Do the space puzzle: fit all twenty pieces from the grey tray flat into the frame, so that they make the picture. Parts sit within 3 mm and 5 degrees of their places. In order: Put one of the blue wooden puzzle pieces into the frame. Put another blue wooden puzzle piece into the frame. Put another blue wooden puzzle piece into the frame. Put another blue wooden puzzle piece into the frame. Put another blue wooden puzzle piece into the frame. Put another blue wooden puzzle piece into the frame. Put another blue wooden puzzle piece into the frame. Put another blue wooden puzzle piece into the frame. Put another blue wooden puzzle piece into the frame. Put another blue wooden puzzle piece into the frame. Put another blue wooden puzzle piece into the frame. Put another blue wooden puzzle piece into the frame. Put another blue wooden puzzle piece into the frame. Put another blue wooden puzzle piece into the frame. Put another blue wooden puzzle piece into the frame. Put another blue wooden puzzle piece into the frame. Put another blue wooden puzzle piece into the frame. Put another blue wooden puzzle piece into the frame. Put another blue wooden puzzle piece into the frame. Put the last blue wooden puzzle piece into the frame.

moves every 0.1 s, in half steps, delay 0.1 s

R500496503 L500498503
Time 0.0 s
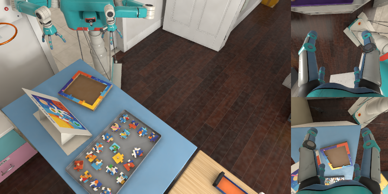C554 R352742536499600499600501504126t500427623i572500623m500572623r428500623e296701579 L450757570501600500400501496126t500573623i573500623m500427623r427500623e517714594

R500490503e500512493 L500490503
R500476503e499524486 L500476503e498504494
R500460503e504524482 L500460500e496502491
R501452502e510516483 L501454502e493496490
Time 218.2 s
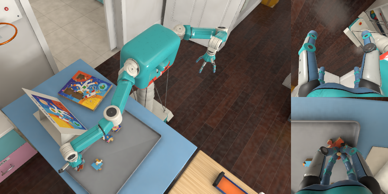C554 R416808344500600501486499599007t500490623i509500623m500510624r488500623e469748393 L624765510500600501435501424126t500573623i573500623m500427623r427500623e654737570

R505450504500498500500
R516452506500496500500
R535464511500494500500
R554480520500492500500
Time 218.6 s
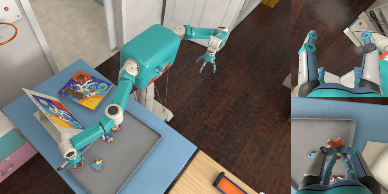C554 R418798344500600501485499599007t500490623i509500623m500510624r489500623e472743392 L624765511500600501435501424126t500573623i573500623m500427623r427500623e654737570

R576490534500488500500e606480497
R594496548500484500500
R600496566500482500500
R598496582500482500500
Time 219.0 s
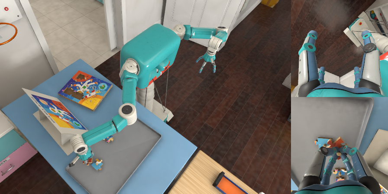C554 R434796351500600500476500597007t500490623i509500623m500510624r489500623e493739391 L624765510500600501435501424126t500573623i573500623m500427623r427500623e654737570

R585496597502482499500e615482536
R563496612503480500500e594484538
R536498625503480500500e572484535
R507498630502480499500
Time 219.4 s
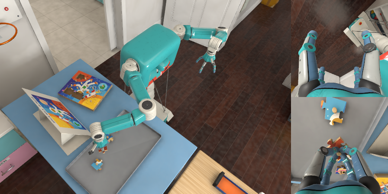C554 R452795371500600500463500593007t500490623i509500623m500510623r489500623e519735398 L624765511500600501435501424126t500573623i573500623m500427623r427500623e654737570

R480498633502482499500
R459496628503482500500
R444496624503480500500i490500494m499488493
R435498618502480499500m499488493
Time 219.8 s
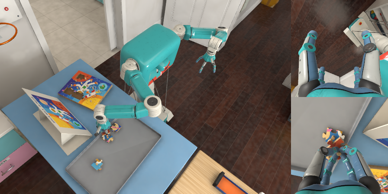C554 R450795398500600500450500587007t500490623i509500623m500510623r489500623e522733400 L624765511500600501435501424126t500573623i573500623m500427623r427500623e654737570

R427498614502480499500m499488493
R422496610502480499500m499488493
R421496609501480502500m499488493
R421496606501480502500m498488493
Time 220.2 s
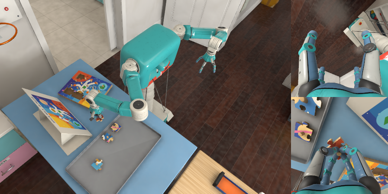C554 R436795423501600500438500579007t500490623i509500623m500510623r489500623e501731393 L624765510500600501435501424126t500573623i573500623m500427623r427500623e654737570

R419496607502480499500m498488493
R418496606502480499500m498488494
R419496607500480500500m498488494r513499493
R423496609501480502500m498488494
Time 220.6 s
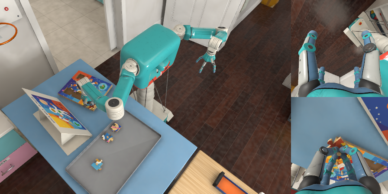C554 R419795446501600501428500569007t500490623i509500623m500510623r489500623e468728394 L624765510500600501435501424126t500573623i573500623m500427623r427500623e654737570

R426496613501480502500m498488493
R431498613500480500500m498488493
R435498616500480500500m498488493r514499492
R440496619501482502500m498488493r514499492
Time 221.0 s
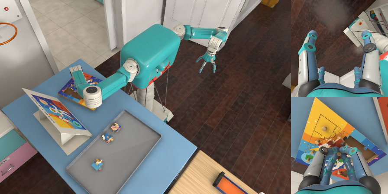C554 R404795470501600500418500557007t500490623i509500623m500510623r489500623e439722410 L624765511500600501435501424126t500573623i573500623m500427623r427500623e654737570

R448496619501482502500i490499495m498488494
R456498618500482500500i490499495m498488494r513499493
R464500607500484500500i490499495m498488494r513499493
R472502591501486502500i489499494m498488493e461490590
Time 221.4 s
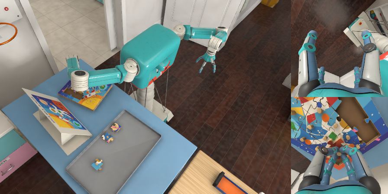C554 R393795495501600500411501545007t500490623i509500623m500510623r489500623e421718433 L624765511500600501435501424126t500573623i573500623m500427623r427500623e654737570

R481506573501490502500i489499494m498488493
R487506554501492502500i489499494m498488493
R493508535m498488494r513499493
R495508521502498499500m498488494r513499493
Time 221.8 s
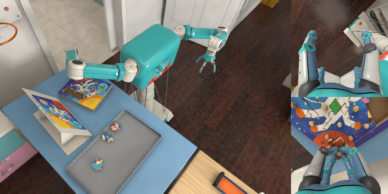C554 R389797512500600500407500538007t500490623i509500623m500510623r489500623e415717449 L624765511500600501435501424126t500573623i573500623m500427623r427500623e654737570

R498506511502498499500i490499495m498488494r513499493
R498506504i490499495m498488494r513499493
R500506500i490499494m498488493
R499506498i490499494m498488493r514499492
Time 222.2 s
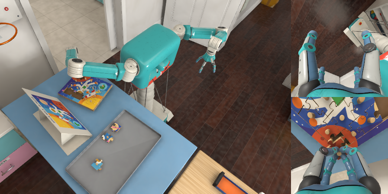C554 R389798515501600501407500536007t500490623i510500623m500510623r489500623e414717452 L624765511500600501435501424126t500573623i573500623m500427623r427500623e654737570

R500506500i490499494m498488493r514499492
R500504500i490499495m498488494r513499493
Ri490499495m498488494r513499493
Ri490499495m498488494r513499493
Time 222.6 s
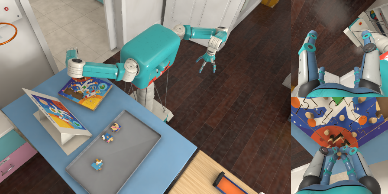C554 R389800515501600501407500536007t500490623i509500623m500510623r489500623e413718452 L624765511500600501435501424126t500573623i573500623m500427623r427500623e654737570

Ri490499495m498488494r513499493
Ri490499495m498488494r513499493
Ri490499494m498488493r513499492
R499502498i490499494m498488493r514499492
R500510497498498501500i490499494m498488493r513499492
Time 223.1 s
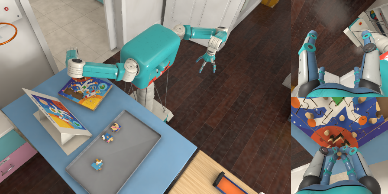C554 R389800515501600501407500536007t500490623i509500623m500510623r489500623e413718452 L624765511500600501435501424126t500573623i573500623m500427623r427500623e654737570

R499516496i490499495m498488494r513499493
R499516498i490499495m498488494r513499493
R498514501i490499495m498488494r513499493
R498512501i490499495m498488494r513499493
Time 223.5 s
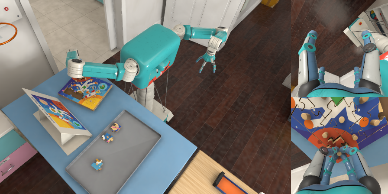C554 R388804514500600500407500536007t500490623i510500623m500510623r489500623e413719453 L624765511500600501435501424126t500573623i573500623m500427623r427500623e654737570

R500512500i490499495m498488494r513499493
R500512500i490499495m498488494r513499493
R500512500i490499495m498488494r513499493
R500512500i490499495m498488494r513499493
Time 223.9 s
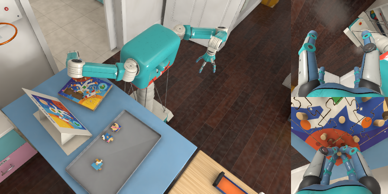C554 R388807514500600500407500536007t500490623i510500623m500510623r489500623e412720454 L624765511500600501435501424126t500573623i573500623m500427623r427500623e654737570

R501510502i490499495m498488494r513499493
Ri490499495m498488494r513499493
R500502500i490499495m498488494r514499493
Ri490499495m498488494r514499493
Ri490499495m498488494r513499493
Rt500504498i495499497m499494497r507499496
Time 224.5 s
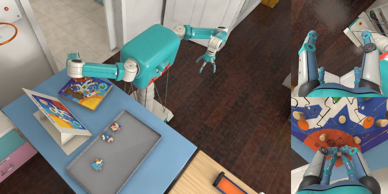C554 R388808514500600500407500536007t500490623i510500623m500510623r489500623e412721454 L624765511500600501435501424126t500573623i573500623m500427623r427500623e654737570

R500500500t500499500i499500500m500499500r500500499
Rt500498500i502500500m500502500r498500500
Rt500497500i503500500m500503500r497500500
R500498500t500497500i504500500m500504500r497500500
R500496500t500493500i509500500m500510500r493500500
R500490500i509500500m500511500r494500500
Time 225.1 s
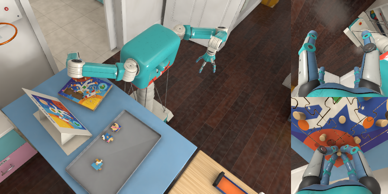C554 R388808514500600500407500536013t500486623i513500623m500513623r486500623e412721454 L624765511500600501435501424126t500573623i573500623m500427623r427500623e654737570

R500482500i506500500m500507500
R500474500m500503500
R500468500
R502466496m500499500
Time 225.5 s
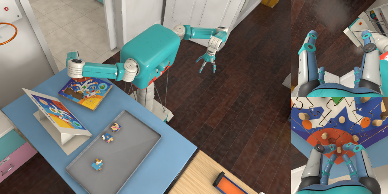C554 R389804514500600500407500536027t500480623i520500623m500521623r481500623e413720453 L624765511500600501435501424126t500573623i573500623m500427623r427500623e654737570

R504468485
R510476466
R517488446
R528496423
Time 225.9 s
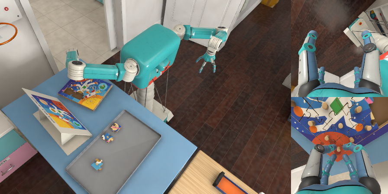C554 R390798509500600501407500536026t500480623i520500623m500520623r480500623e415718448 L624765511500600501435501424126t500573623i573500623m500427623r427500623e654737570

R537500404
R543500392
R549500386
R553500385
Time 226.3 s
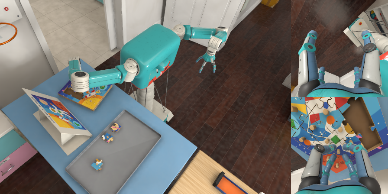C554 R398798488500600501407499536026t500480623i520500623m500520623r480500623e424719428 L624765511500600501435501424126t500573623i573500623m500427623r427500623e654737570

R556500386
R560500388e609532405
R563500388
R565500392
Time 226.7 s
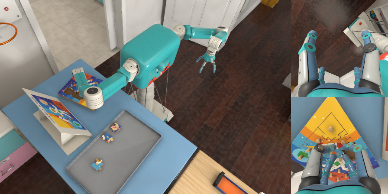C554 R410799463500600501407499536026t500480623i520500623m500520623r480500623e444724406 L624765511500600501435501424126t500573623i573500623m500427623r427500623e654737570

R567500390
R569498394
R570500395
R574500397
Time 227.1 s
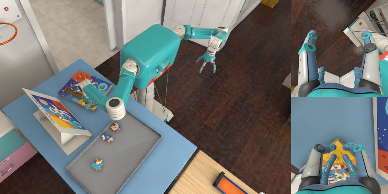C554 R424799439500600501407499536026t500480623i520500623m500520623r480500623e474729393 L624765511500600501435501424126t500573623i573500623m500427623r427500623e654737570

R576498396e645506509
R574498397
R573500396
R569500394
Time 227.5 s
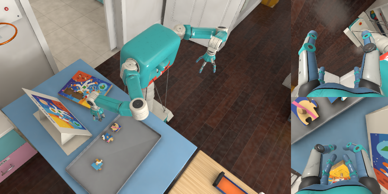C554 R440799417499600501407499536026t500480623i520500623m500520623r480500623e505730394 L624765510500600501435501424126t500573623i573500623m500427623r427500623e654737571

R564500390
R551500387
R538500382499500498500
R522500376
